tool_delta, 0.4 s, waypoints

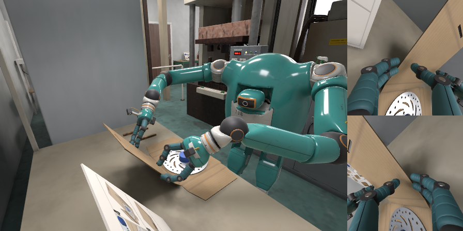R -157 342 587, -22 56 -80, -46 66 59, 24, tips 0 -20 145, 12 19 146, -12 23 147. L -40 342 424, -83 56 4, -42 -66 62, 24, tips 0 20 145, 12 -19 147, -12 -22 147. Base. Camera 447, -1 37 93, 100 3 0

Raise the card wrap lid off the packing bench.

R495495501502499501485t500500500i500500500m500482494 L498507501498500499485t500499501i500500500m500519494 B500500500
